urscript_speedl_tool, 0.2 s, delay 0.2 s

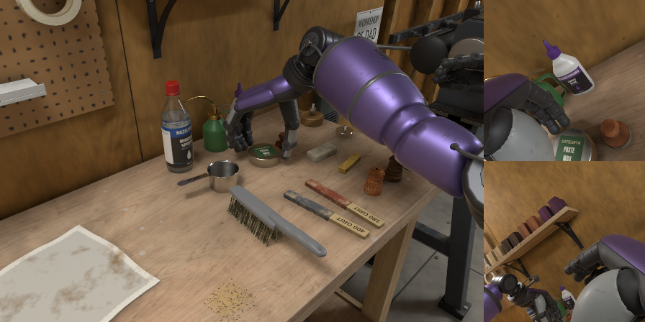R 583 346 893, -89 15 -43, -45 -36 82, 168, tips 26 -18 216, 37 182 218, 7 183 219, -22 184 213, -49 181 180. L 65 523 930, -1 100 0, 84 1 -55, 96, tips 26 -20 218, 37 -142 220, 7 -143 220, -22 -142 213, -49 -146 191. Camera 568, 0 53 85, 100 0 0

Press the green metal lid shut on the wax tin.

speedl(in_tool([0.000, 0.000, 0.000, 0.00, 0.00, 0.00]), a=5) # right
rq_move(0) # right
set_thumb([0.000, 0.000, 0.000]) # right
set_index([0.000, 0.000, 0.000]) # right
set_middle([0.000, 0.000, 0.000]) # right
set_ring([0.000, 0.000, 0.000]) # right
set_little([0.000, 0.000, 0.000]) # right
speedl(in_tool([0.001, -0.001, -0.028, 0.00, 0.00, 0.00]), a=5) # left
rq_move(130) # left
set_thumb([-0.001, -0.031, 0.000]) # left
set_index([0.000, 0.030, 0.000]) # left
set_middle([0.000, 0.035, 0.000]) # left
set_ring([0.000, 0.020, 0.000]) # left
set_little([-0.002, 0.012, 0.000]) # left
